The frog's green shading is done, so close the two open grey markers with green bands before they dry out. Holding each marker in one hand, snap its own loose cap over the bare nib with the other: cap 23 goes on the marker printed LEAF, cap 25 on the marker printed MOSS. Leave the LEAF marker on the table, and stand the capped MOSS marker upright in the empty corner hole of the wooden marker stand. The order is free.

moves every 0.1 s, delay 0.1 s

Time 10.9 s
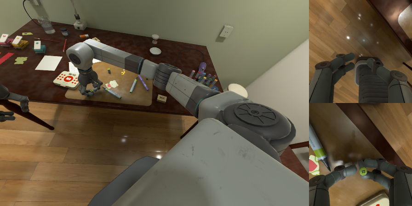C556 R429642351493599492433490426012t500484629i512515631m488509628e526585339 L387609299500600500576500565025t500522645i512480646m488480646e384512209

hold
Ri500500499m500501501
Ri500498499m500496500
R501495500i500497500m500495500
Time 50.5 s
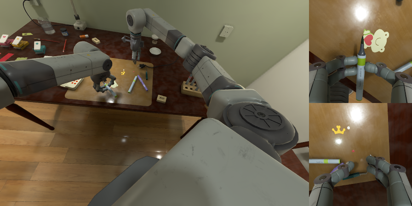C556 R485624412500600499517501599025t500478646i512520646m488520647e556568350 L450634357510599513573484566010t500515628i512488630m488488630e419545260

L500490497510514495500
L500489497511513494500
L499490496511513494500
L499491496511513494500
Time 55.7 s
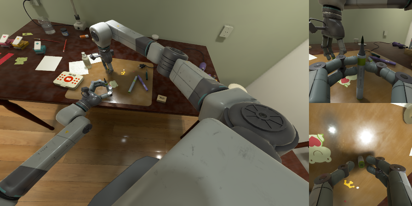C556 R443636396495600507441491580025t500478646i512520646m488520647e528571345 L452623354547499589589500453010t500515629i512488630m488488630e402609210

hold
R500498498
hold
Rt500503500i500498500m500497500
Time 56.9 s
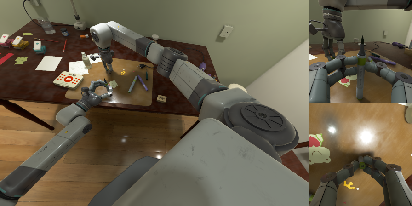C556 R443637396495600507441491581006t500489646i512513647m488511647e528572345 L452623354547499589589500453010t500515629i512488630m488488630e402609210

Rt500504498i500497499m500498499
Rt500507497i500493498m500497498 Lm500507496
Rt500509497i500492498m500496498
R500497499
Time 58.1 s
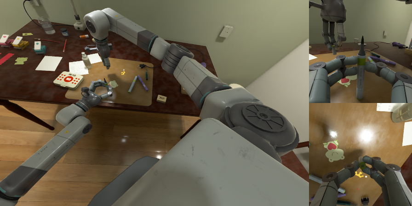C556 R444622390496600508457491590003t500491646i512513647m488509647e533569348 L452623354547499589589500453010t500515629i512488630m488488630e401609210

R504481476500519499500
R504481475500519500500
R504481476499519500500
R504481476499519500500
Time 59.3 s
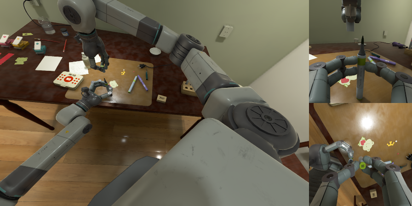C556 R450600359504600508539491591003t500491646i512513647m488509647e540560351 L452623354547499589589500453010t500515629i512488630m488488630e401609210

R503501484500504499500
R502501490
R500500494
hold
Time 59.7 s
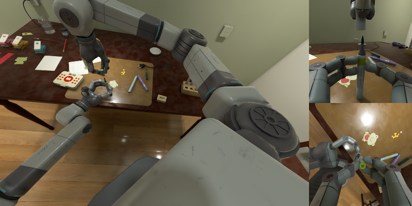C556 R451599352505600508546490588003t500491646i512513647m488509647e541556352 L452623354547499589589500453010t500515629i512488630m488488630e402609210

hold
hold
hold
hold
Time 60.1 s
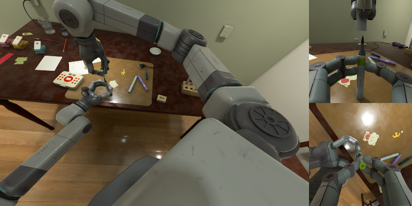C556 R451600352505600508546491588003t500491646i512513647m488509647e541556352 L452623354547499589589500453010t500515629i512488630m488488629e402609210

R500499500
hold
R500499499
hold
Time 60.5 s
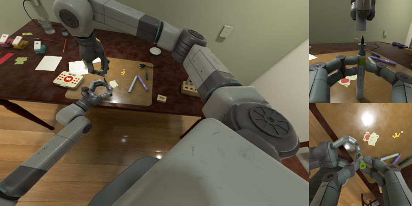C556 R451600352505600508546491588003t500491646i512513647m488509647e541557351 L452623354547499589589500453010t500515629i512488630m488488629e402609210

hold
R501500498
R501502497
R502505497501501501500
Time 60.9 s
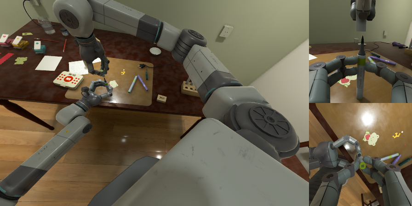C556 R451600352505600508546491588003t500491646i512513647m488509647e541557351 L452623354547499589589500453010t500515629i512488630m488488629e402609210

R502507497
R501509498501500500500
R500510499
R500511499
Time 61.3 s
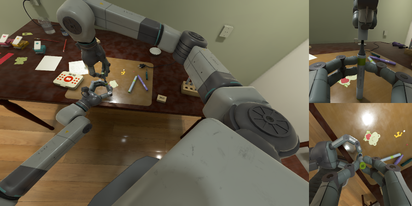C556 R451603351504600509547490588003t500491646i512513647m488509647e542558352 L452623354547499589589500453010t500515629i512488630m488488629e402609210

R501510499
R501508499
R500506499
R500503499
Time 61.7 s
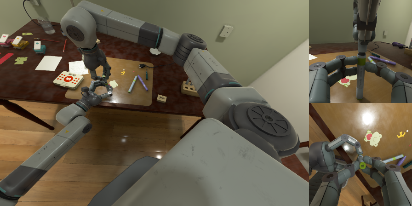C556 R452608351505599509547490588003t500491646i512513647m488509647e542560351 L452623354547499589589500453010t500515629i512488630m488488629e402609210

R500501499
Ri500492497 Lt500493498m500508495
Rt500509497m500494498
Rt500510496i500491496m500494497
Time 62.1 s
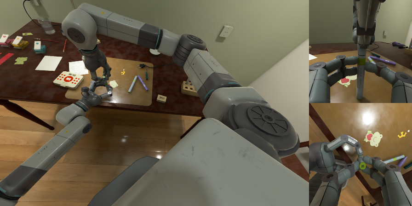C556 R451609351505599509547490588003t500491646i512512647m488509646e542560351 L452623354547499589589500453010t500515629i512488630m488488629e401609210

Rt500509496
Rt500507497i500493497m500495498
Rt500502499i500498499m500499500
Rt500499500i500500501m500501500
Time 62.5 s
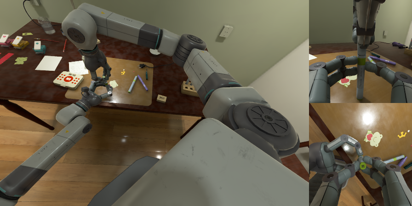C556 R451609351505599509547490588003t500491646i512513646m488509646e542560351 L452623354547499588588500453010t500515630i512488630m488488629e401609210

Rt500498500i500501500m500501500
Rt500498500i500502500m500502500
Rt500498500i500502500m500503500
Rt500493500i500506500m500506500
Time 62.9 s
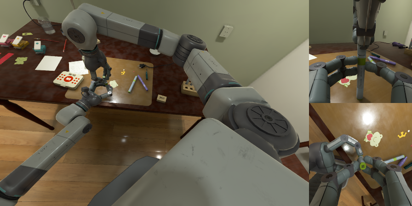C556 R451609351505599509547490588007t500489646i512515647m488511646e542561351 L452623354547499588588500453010t500515630i512488630m488488629e401609210

Rt500491500i500508500m500509500
Rt500493500i500505500m500506500
Ri500501500 Lt500492495i500506497m500507496
Ri500497500
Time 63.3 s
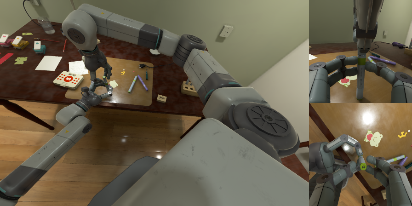C556 R451610351505599509547490588022t500481646i512521647m488518646e542561351 L452623354547499588589500453010t500516630i512488629m488489629e402609210

R501495499499500501500
R501492499498500501500
R500487499498500501500
R500484500497500502500
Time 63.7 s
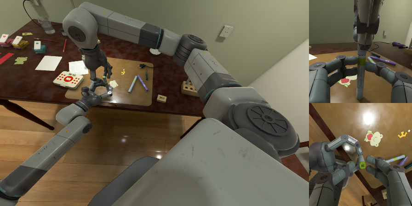C556 R452608351504600508547492588022t500480646i512519647m488519646e543560351 L452623354547499589589500453010t500515630i512488629m488488629e402609210

R502486503496500502500
R505490507497500502500
R507495510497500502500
R507499511
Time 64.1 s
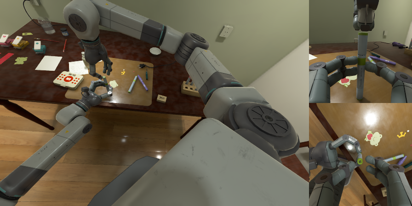C556 R452603353501600503547497588022t500480646i512518647m488519646e545559352 L452623354547499589589500453010t500515629i512488629m488488629e402609210

R505503508498500501500
R503504504
R501506501
R500507499
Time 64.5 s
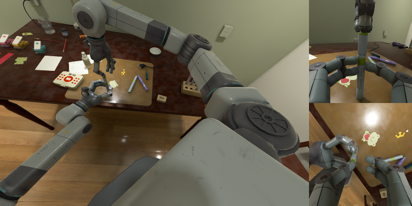C556 R454604357499600500547501588021t500480646i512518647m488519646e548560352 L452623354547499589589500453010t500515629i512488629m488488629e402609210

R500511499
R501514500 Lt500492495i500506498m500506497
R501517500
R501519501t500496503
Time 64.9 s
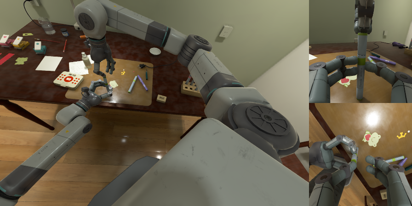C556 R454605357498600499547502588018t500484643i512518647m488519646e548561353 L452623355546499589589501454010t500515629i512488630m488488629e401609211

R502520501t500494504
R502521502t500492505
Rt500490506
Rt500489506
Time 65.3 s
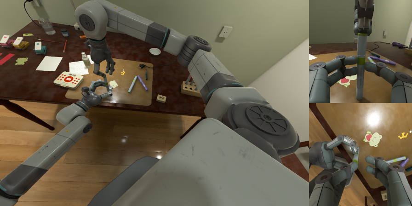C556 R453606357497600498546503589016t500486642i512518647m488519646e547562353 L451623356546499589589501454010t500515630i512487631m488488630e401609212

R503521502t500488507
Rt500486507
R503520502t500485508
R503518502t500484507
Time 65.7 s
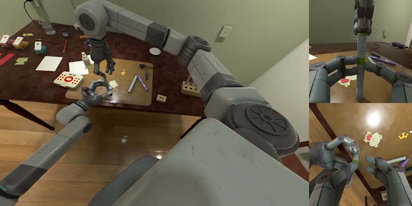C556 R453606357497600498546503589016t500486642i512518647m488519646e547561353 L451623356546499589589501454010t500515630i512487630m488488630e401609212

R503514502t500484507
R502508502t500485506
R502502500
R500498495504500497500
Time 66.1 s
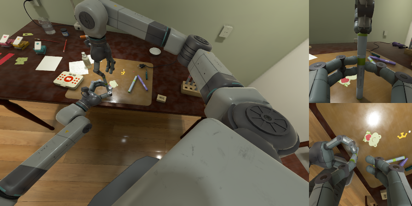C556 R454604358498600498547503588024t500478647i512518647m488519646e547561353 L451623355546499589589500454010t500515629i512488630m488488629e401609211

R497496491505500497500t500493502
R495498487506500496500t500497500
R494500485507500496500t500508497
R495507488t500510496
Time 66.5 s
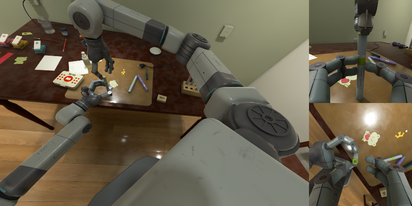C556 R453603354502600503547496588032t500470650i512518647m488519646e545559352 L452623354547499588589500453010t500515629i512488630m488488629e402609210

R498512495502500499500
R500512498t500504498
R501508499
hold
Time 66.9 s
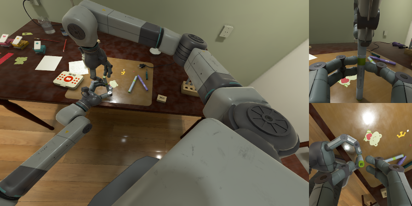C556 R452608352504600508547491588022t500480646i512518647m488519646e543561351 L452623354547499589589500453010t500515629i512488630m488488629e402609210

R500500499
hold
hold
Rt500503500i500497500m500498500
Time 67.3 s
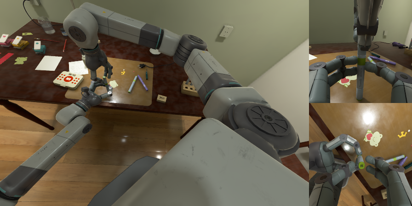C556 R452609352504600508547491588022t500480645i512518647m488519646e543561351 L452623354547499589589500453010t500515629i512488630m488488629e402609210

Rt500505500i500495500m500496500
Rt500505500i500494500m500496500
Rt500505500i500494500m500496500
Rt500505500i500494500m500496500
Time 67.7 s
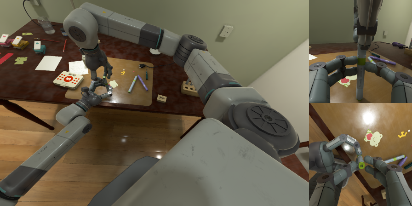C556 R452609352504600508547491588014t500484645i512514647m488516646e543561351 L452623354547499589589500453010t500515629i512488630m488488629e402609210

Rt500505500i500494499m500496500
Rt500501500i500499499m500496500
Rt500499499i500500499m500495500
hold
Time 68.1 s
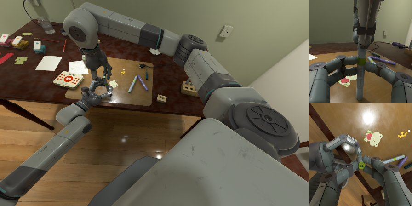C556 R452609352504600508547491588007t500487646i512512647m488512646e543561351 L452623354547499589589500453010t500515629i512488630m488488629e402609210

Rm500495500
Rm500495500
Rt500502499i500498499m500499499
Rt500505498i500495498m500497498
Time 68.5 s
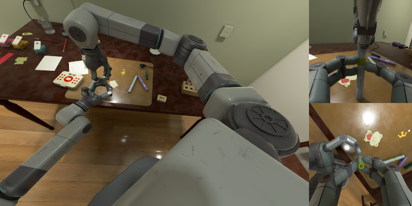C556 R452609352504600508547491588007t500486645i512512647m488507647e543561351 L452623354546499589589500454010t500515629i512488630m488488629e402609210

Rt500507498i500494498m500497498
Rt500506498
R500497499
R500496499m500496498
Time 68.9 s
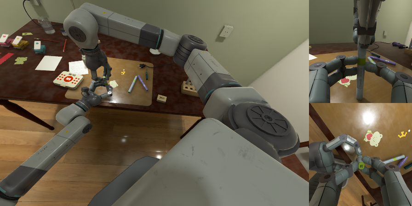C556 R452609352504600508547491588004t500488645i512511646m488507646e543561351 L452623354547499589589500453010t500515629i512488630m488488629e402609210

R500495499
R500495498i500494498
Rt500507497m500496498
Rt500508497i500493497m500495498
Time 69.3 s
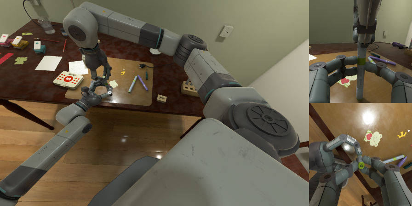C556 R452609352504600508547491588004t500488645i512511647m488506646e543560351 L452623354547499589589501453010t500515629i512488630m488488629e402609210

Ri500492497
hold
Rt500508497 Lt500494497i500505497m500504498
Lt500498499i500502499m500502499
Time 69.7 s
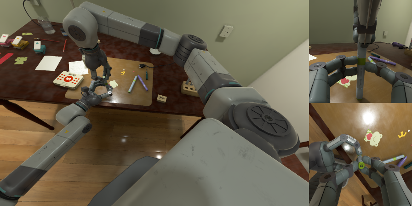C556 R452609352504600508547491588003t500488645i512511647m488506646e543560351 L452623354547499589589501453010t500515629i512488630m488488629e402609210

Lt500501500i500499500m500499500
R501497499 Lt500501500i500499500m500499500
Lt500502500i500498500m500498500
Lt500502500i500498500m500498500
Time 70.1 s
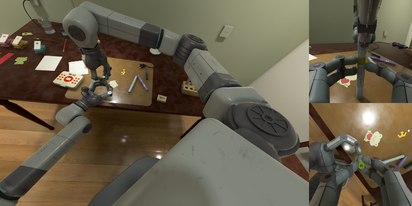C556 R452608352504600508547491588003t500488645i512511647m488506646e543560351 L452623354547499589589500453013t500517629i512487630m488487630e402609210

R500498499 Lt500506501i500493500m500494500
Lt500506500m500493501
Lt500503500
hold
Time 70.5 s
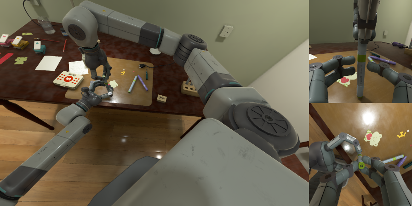C556 R452608352504600508547491588003t500488645i512511647m488506646e543560351 L452623354547499589589500453023t500522630i512481630m488482630e402609210

hold
Li500499500
R501498499 L500498498
R503492503 L497499493
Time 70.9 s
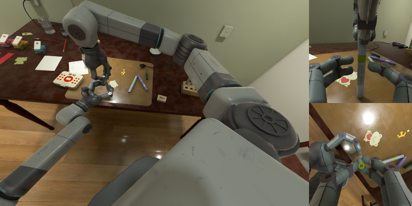C556 R452608352504600508547491588003t500488645i512511647m488506646e543560351 L452623354547499589589500453026t500522629i512479630m488479630e402609210

R507484507 L494499486
R518480510500499500500t500508496i500491496m500496499 L489498476
R531480510500498500500 L485499469
R544486508500497500500 L487499474
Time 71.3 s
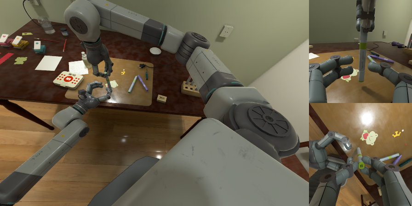C556 R458602355504600508546491589003t500489645i512511646m488506646e550557352 L448623347546499589589500454026t500522629i512479630m488479630e398608201

R552492505500496500500 L492498483
R555496504500495500500t500507497i500493497 L498498492
R555497504500495500500t500506498i500493498m500497499 L500499497
R554497504499496500500i500494498m500498499
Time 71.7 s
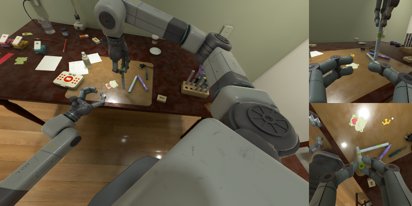C556 R477599358503600508541491591003t500489645i512510646m488506646e568557352 L445623341546499589589500454026t500522629i512479630m488479630e395607197

R555496504499496499500i500493498m500497499
R554495503500495499500i500493497
R553495503500495500500
R555496503500496500500
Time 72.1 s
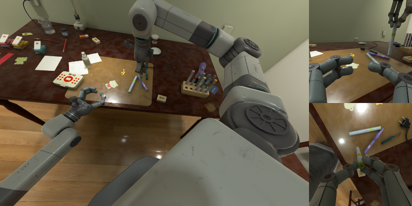C556 R500598360503600508534491594003t500488645i512511647m488506646e591554344 L445623341547499588588500453026t500522629i512479630m488479630e395607197

R555496503500496500500
R554496503500495500500
R554496504500495499500
R554495504499496499500
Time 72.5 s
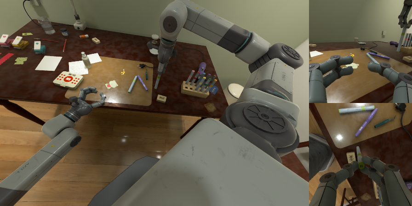C556 R527597363502600509527491596003t500488645i512510646m488506646e617547325 L445623341547499588588500453026t500522629i512479630m488479630e394607197

R554495503499496500500e531488459
R554496503500495500500
R553496503500495500500
R554496503500496499500
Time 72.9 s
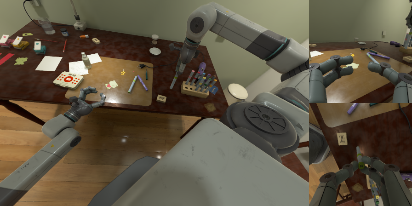C556 R548596365501600508521492597003t500488645i512510646m488506646e627543311 L445624341547499589589500453026t500522629i512479630m488479630e394606197

R550496503500496500500e515495464
R540496502500496500500
R525497501
R511498500
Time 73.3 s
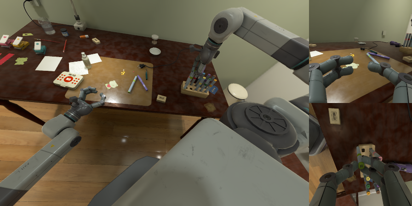C556 R569595367500600508515492599003t500488645i512510646m488506646e634539295 L445624341547499589589500453026t500522629i512479630m488479630e394606198

R503498499
R500498499
Rm500498499
hold
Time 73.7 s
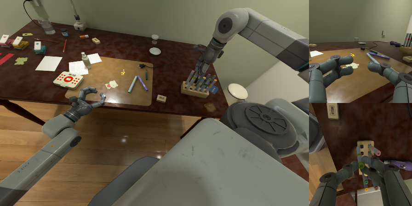C556 R572595368501600508514492599003t500488645i512510646m488506646e635539293 L445624341547499589589500453026t500522629i512479630m488479630e394606198

hold
L499499499
hold
hold
